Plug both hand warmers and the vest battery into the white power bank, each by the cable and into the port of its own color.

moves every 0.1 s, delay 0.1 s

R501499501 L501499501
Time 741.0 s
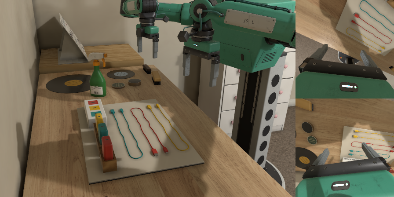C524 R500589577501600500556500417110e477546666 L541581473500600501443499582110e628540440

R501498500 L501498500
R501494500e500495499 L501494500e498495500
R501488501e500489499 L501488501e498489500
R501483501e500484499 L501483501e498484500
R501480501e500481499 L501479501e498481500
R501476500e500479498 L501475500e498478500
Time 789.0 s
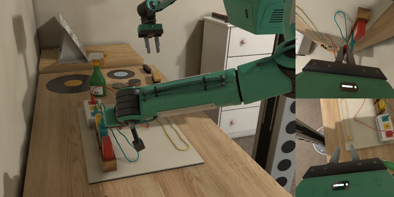C524 R508588583515582445404500473034e552522688 L479609451480564574404501473012e577544392

L501499500
hold
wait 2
L501499501
hold
hold
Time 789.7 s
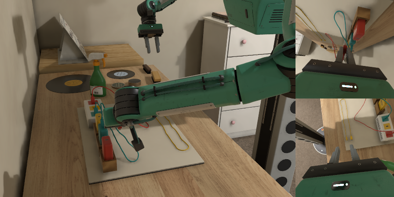C524 R509588584515582445404500473034e552522688 L479609451480564574404501473012e577544392

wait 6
L497499499
L492499498
L486500497
L483501496
L484502496e482502510
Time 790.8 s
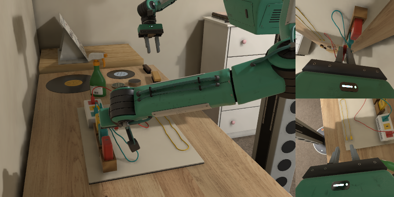C524 R509588584515582445404500473034e552522688 L476609450480564574404501473012e574545394

L488504497e484502509
L492506498
L496508499500500500500
L499508500
L501507500
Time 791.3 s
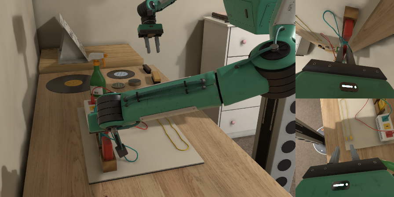C524 R509588584515582445404500473034e552522688 L469613448480564574404501473012e568547398

L502507500
L501506500
L501506500
L501507500
L501509500
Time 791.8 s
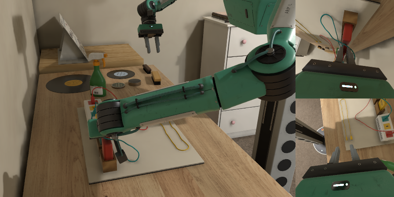C524 R509588584515582445404500473034e552522688 L469617448480564574404501473012e567549399

L502511500
L502514501
L502516501
L502513500
hold
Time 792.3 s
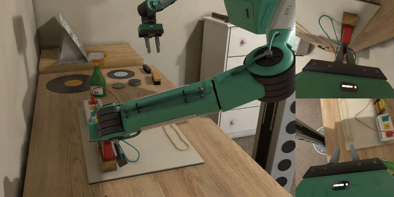C524 R509588584515582445404500473034e552522688 L469618448480563575404500473012e567550401

hold
L502509500
L502504500
L502501500
L502498500
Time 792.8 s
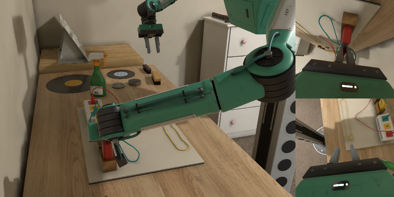C524 R509588584515582445404500473034e552522688 L469618448480563575404501474012e567550401

hold
hold
L502498500
hold
L502498500500500500519
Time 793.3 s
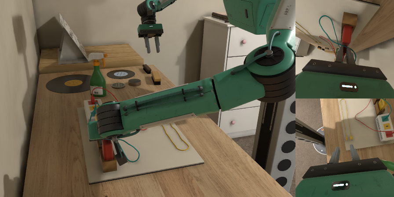C524 R509588584515582445404500473034e552522688 L469618448480564574404501473012e567550400

L502499500
L502500500500500500514
L502499498
L502496495
L503491490
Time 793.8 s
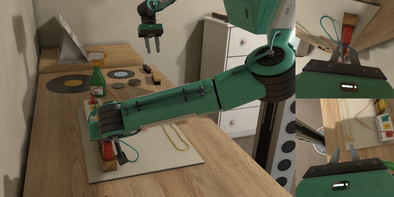C524 R509588584515582445404500473034e552522688 L469618448480564574404501473034e568550400

L505484486500501500500
L510469490499503503500e509483485
L514457500498506507500e515478480
L516457513495514516500
L516464524492522524500
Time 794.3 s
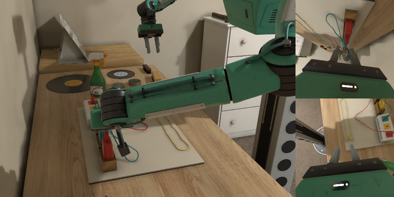C524 R509588583516582445404500473034e552522688 L473605444480565574403495478034e573542393

L515471532491526528500
L514477537491527528500
L514482540491526527500
L514486542491526527500
L515490545491526526500e493502504
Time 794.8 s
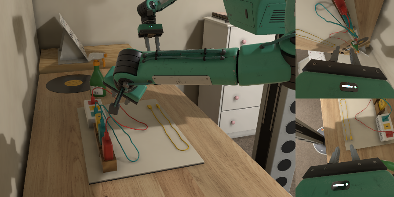C524 R509588584515582445404500473034e552522688 L481590462481568571418449527034e577539389

L515493547492526525500e489503506
L515496548492526525500
L514499548492525525500
L515503549492524524500
L515506550492524523500
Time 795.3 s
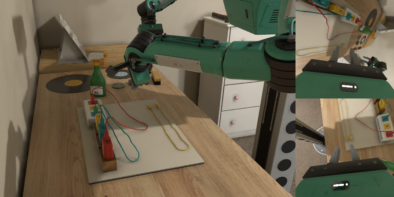C524 R509588584515582445404500473034e552522688 L488587488481570568474429566034e572542393

L515509550492524522500
L514512550492524521500
L514516549493524521500e476513525
L514519549493523521500
L514523548493522520500
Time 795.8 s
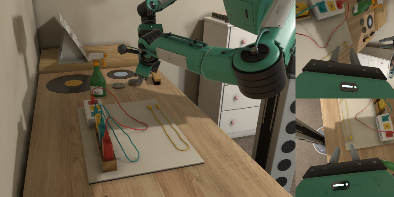C524 R509588584515582445404500473034e552522688 L495594516482573566536443573034e561550404

L513526547493522519500
L512530544493522518500
L512535542494521518500
L511540538494520517500
L509543533494519516500e487512532
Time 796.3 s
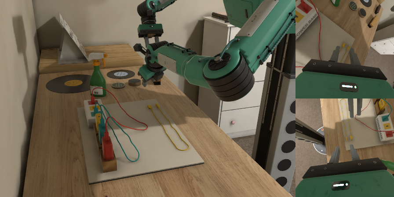C524 R509588584515582445404500473034e552522688 L502610542482575564580473553034e550560422

L507541524495516513500
L505536514497512510500
L504528507498508507500
L502519503499505504500
L501511501499503502500
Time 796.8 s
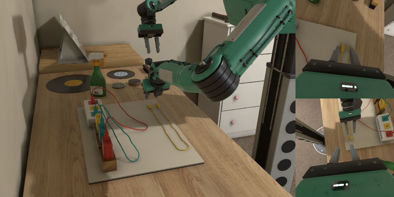C524 R508588584515582445404500473034e552522688 L505631554483576562595497530034e546566435

L501506500
L501502500
L501500499500500501500
hold
L501499499500500500500
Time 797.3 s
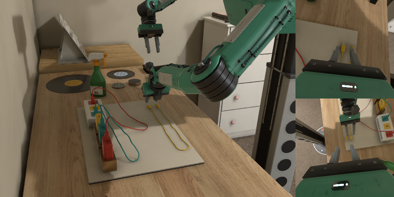C524 R509588584515582445404500473034e552522688 L505635555483577562596500527034e546566437

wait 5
L502499499
hold
L501499499
hold
hold
L500502501
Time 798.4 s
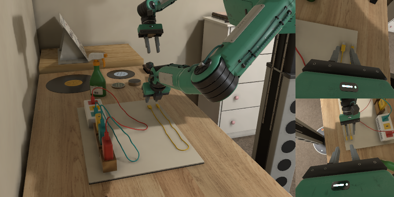C524 R509588584515582445404500473034e552522688 L505635555483577562596500527034e546566437

L499506502
L498512504
L498516506
L498514504500499500500
L499510502
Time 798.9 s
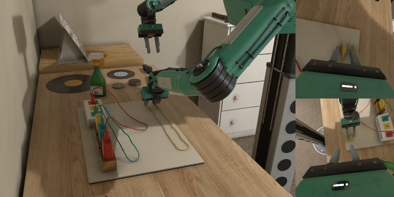C524 R509588584515582445404500473034e552522688 L504641557483577562596499527034e546568440

L500506500
L501503499
L501501499
hold
hold
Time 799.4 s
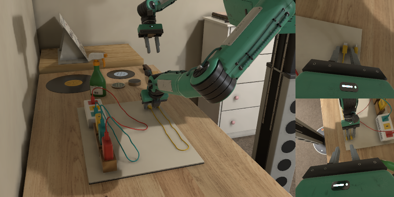C524 R509588584515582445404500473034e552522688 L503644557482577562596499528034e547570442

L501499500500500500466
hold
hold
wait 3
L501496499
L501493499
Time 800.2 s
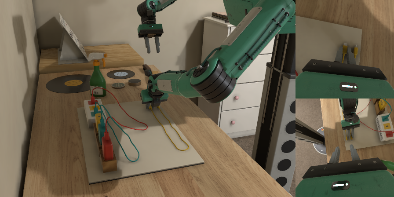C524 R509588584515582445404500473034e552522688 L503644557482577562596499528015e547570442

L500487499
L499478498
L493464496501498498500
L487452493502494495500e488480487
L482454491505483486500e493486489
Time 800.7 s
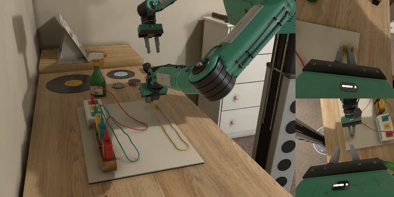C524 R509588584515582445404500473034e552522688 L502636557482577562596499529015e545566439

L478464489509472478500e501497492
L476474489511467473500
L476480489511466472500
L476485488511465471500
L477489488511465470500
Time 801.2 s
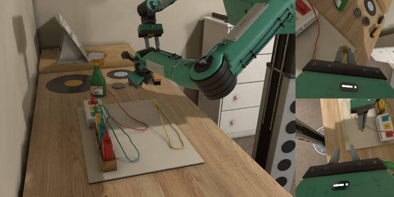C524 R509588584515582445404500473034e552522688 L489615551482574565561457567015e545564435

L477492488511465469500
L478494489512466470500
L478497489512466470500e504507507
L478499489512466469500e502506508
L479501489512467468500e501507510
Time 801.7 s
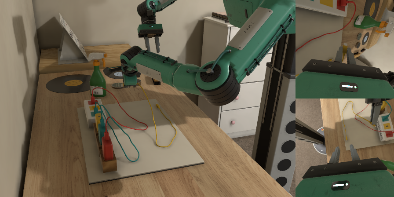C524 R509588584515582445404500473034e552522688 L477612545481571568486429569015e549569438

L479503489512467468500e501507512
L479504489512467468500
L480507490512468468500
L480509491511470469500
L481510492510473471500
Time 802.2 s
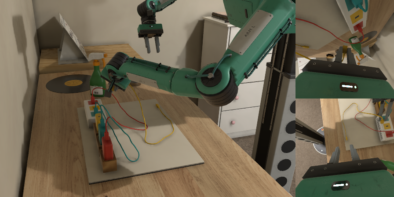C524 R509588584515582445404500473034e552522688 L464614539479566572411457514015e550573444

L485511493509478476500
L488511494507482481500
L493508496504489488500
L496505498502494494500
L499502499501497498500
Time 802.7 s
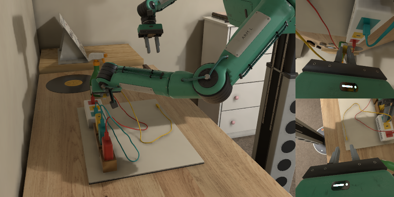C524 R509588584515582445404500473034e552522688 L455620536479564574403498474015e548575451

hold
L501499499500500500500
hold
hold
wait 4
L497498498
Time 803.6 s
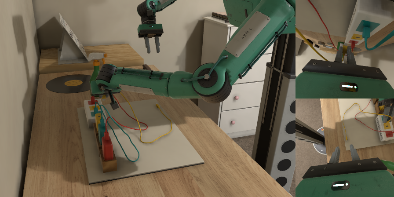C524 R509588584515582445404500473034e552522688 L455621536479564574404500472015e548575451

L492498496
L487499495
L484500494e486490509
L485502495
L488504496
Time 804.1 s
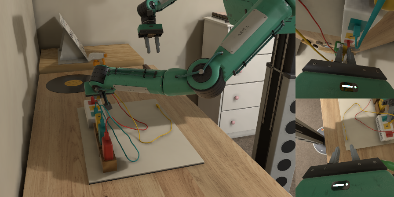C524 R508588584515582445404500473034e552522688 L448622534479564574404501472015e544572454

L493506497
L497508498
L499508498
L500507498
L501507499
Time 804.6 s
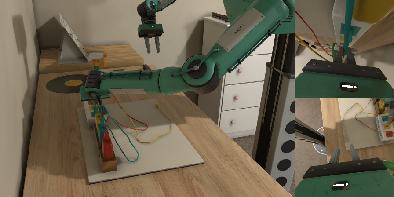C524 R509588584515582445404500473034e552522688 L445626533479564574404500472015e542571458

L502506500
L502506500
L501508499
L501509499
L501511499
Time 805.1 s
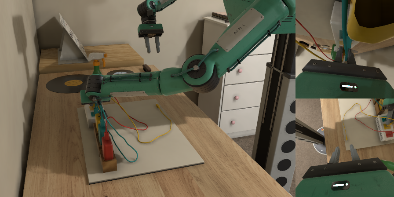C524 R509588584515582445404500473034e552522688 L445629533479563574404500472015e541571461

L501515499
L501517499
hold
L502512499
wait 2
L502508499
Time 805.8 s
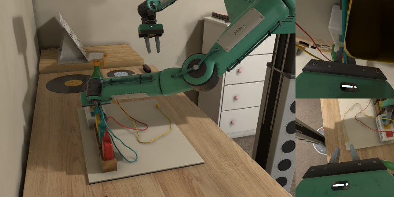C524 R509588584515582445404500473034e552522688 L445631533478562575404500472015e541571463

L502503499
L502500499
L502497499
hold
hold
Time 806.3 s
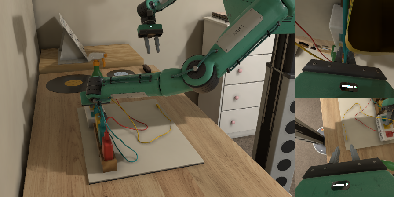C524 R508588584516582445404500473034e552522688 L445631533479564574404500472015e542572461

R503502494500500500496 L502498499500500500519
R505507488501500500500
R506514480506500501500 L502497497
R506519474513500504500 L502496494
R506522471522500506500 L504492489
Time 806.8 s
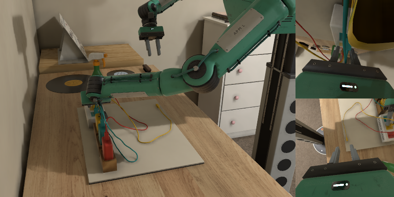C524 R510591579515584448404501473034e548525685 L445631533478564574404500472034e542572461

R507524472529500508500 L506485484
R506525474532500509500e444527441 L508472477499500499500e505496469
R505527477533500510500 L511460471498500499500e505491460
R504529479533500510500 L515455465495500499500
R505531481532500509500 L519457460493501498500
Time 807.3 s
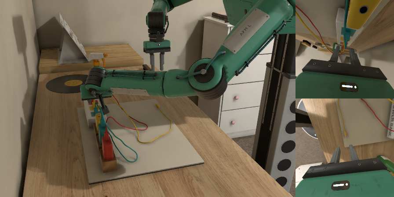C524 R513606565502600497404501473030e522540658 L448619522479566572404500471034e545570446

R505534484531500509500e470520420 L521462455492501497500
R504537487529499509500e473507420 L523469451493500497500
R503536491524499507500e479498428 L525475448494500498500
R502532494518500505500e487496441 L526481447495500498500
R502526498512500504500e493497457 L527486446495501499500
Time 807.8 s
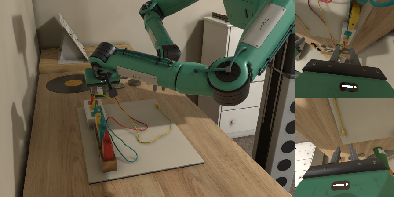C524 R514625557486585550404501472030e506547616 L459600497481575563404500471034e554562422

R501520501507500502500e496497471 L527489445496501499500
R501513502504500501500e498499484 L527492445497500499500
R500507501 L527495446497500498500
L527497446
R501500501 L526499449498501499500
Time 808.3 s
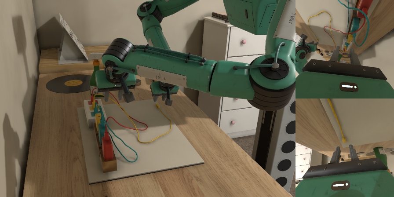C524 R514635556482577562404500472030e504547601 L474595466483580557404500471034e571555402

L522500455
L518500465499500500500
L513501477
L507500487
L503499495
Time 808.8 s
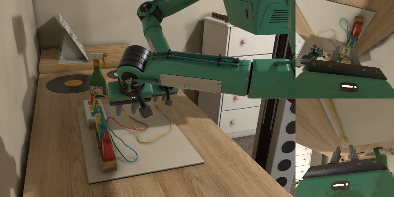C524 R515635556482577562404500472030e504547601 L485595444484581556404500472034e585549391

L502499499
hold
L501499501
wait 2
R500500502 L500499502
L500499503
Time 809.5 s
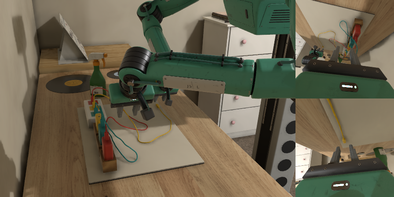C524 R515635556482577561404500472030e504547601 L486596442484581556404500472034e586548391

L501499503
hold
hold
hold
R501502503
R500506506
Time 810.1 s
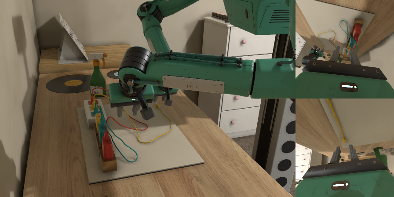C524 R514636557482577561404500472030e504547601 L485596443484581556404500472034e585549391

R499512508
R498515509501499501500
R499514507
R500510504
R501507502
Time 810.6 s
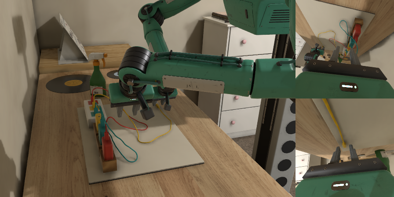C524 R513643560481576562404500471030e506549602 L485596443484581556404500472034e585549391

R501504501
hold
hold
R501499501499500500470
hold
hold
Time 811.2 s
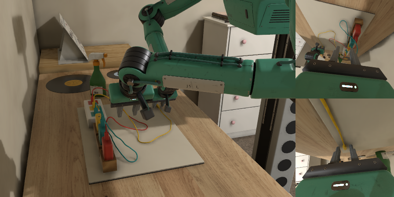C524 R514644560481576562404500471027e506550602 L485596443484581556404500472034e585549391

hold
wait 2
R500497501
R500494500
R499488498
R497482495497500499500
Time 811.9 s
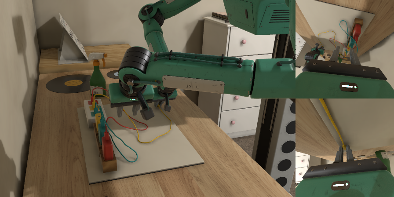C524 R513643560481577561404500471011e506550602 L485596443484581556404500472034e585549391

R491473486489501496500
R485465476481501494500
R480464469476500493500
R478468465473500492500
R476471462473501492500
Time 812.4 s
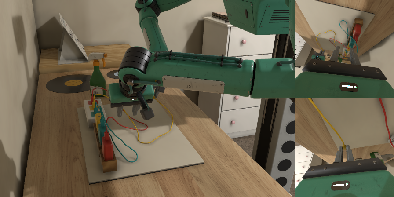C524 R507628550488591540404500472011e502539611 L485596443484581556404500472034e585549391

R474474461473501492500
R473477460472500492500
R473480460471500492500
R472482459471501492500
R471484459472501492500
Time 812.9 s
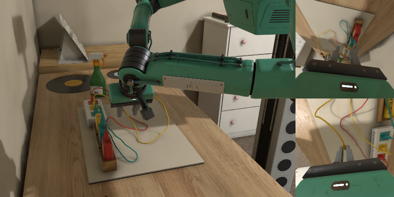C524 R492614527504599489404501473011e503536622 L485596443484581556404500472034e585549391

R470488459471501492500
R470492460471501492500
R471497463473501493500
R473501468477501494500
R478507478483501496500
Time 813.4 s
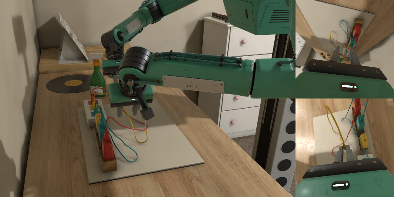C524 R475608505518579441404502473011e507548619 L485596443484582556404500472034e586548391

R485510487489501497500
R492510493494500498500
R496506497498500500500
R498503500
hold
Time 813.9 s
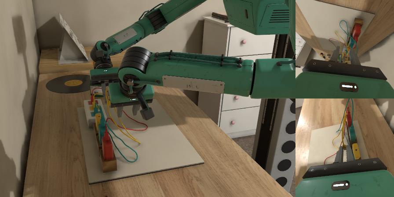C524 R466612497521566427403502474011e510556610 L485596443484581556404500472034e586548391

hold
R502499501
hold
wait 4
R497499500
R492499498
